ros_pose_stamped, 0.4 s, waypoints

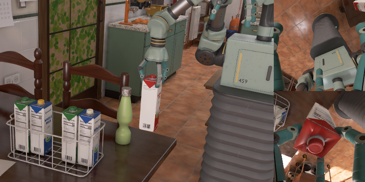R 282 -373 1125, 0 0 -100, -10 100 0, 65, tips 0 -45 146, 31 22 146, -32 22 146. L 378 -72 1428, 0 0 -100, 0 -100 0, 142, tips 0 82 147, 71 -41 147, -71 -41 147. Camera 1591 101 1574, -87 -36 -34, -41 91 8
right_pose: {position: {x: 0.2820, y: -0.3727, z: 1.1250}, orientation: {x: -0.048, y: 0.999, z: 0.002, w: 0.001}}
right_gripper: {position: 0.0652}
right_thumb: {thumb_x: 0.0000, thumb_y: -0.0454, thumb_z: 0.1465}
right_index: {index_x: 0.0312, index_y: 0.0215, index_z: 0.1459}
right_middle: {middle_x: -0.0316, middle_y: 0.0219, middle_z: 0.1456}
left_pose: {position: {x: 0.3782, y: -0.0717, z: 1.4282}, orientation: {x: -1.000, y: -0.001, z: 0.001, w: 0.000}}
left_gripper: {position: 0.1421}
left_thumb: {thumb_x: 0.0000, thumb_y: 0.0820, thumb_z: 0.1466}
left_index: {index_x: 0.0711, index_y: -0.0410, index_z: 0.1465}
left_middle: {middle_x: -0.0711, middle_y: -0.0410, middle_z: 0.1465}

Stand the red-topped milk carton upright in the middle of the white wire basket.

right_pose: {position: {x: 0.2818, y: -0.3725, z: 1.1356}, orientation: {x: -0.048, y: 0.999, z: 0.001, w: 0.001}}
right_gripper: {position: 0.0506}
right_thumb: {thumb_x: 0.0000, thumb_y: -0.0202, thumb_z: 0.1393}
right_index: {index_x: 0.0082, index_y: 0.0044, index_z: 0.1355}
right_middle: {middle_x: -0.0079, middle_y: 0.0044, middle_z: 0.1351}
left_pose: {position: {x: 0.3778, y: -0.0711, z: 1.4366}, orientation: {x: -1.000, y: -0.001, z: 0.001, w: -0.001}}
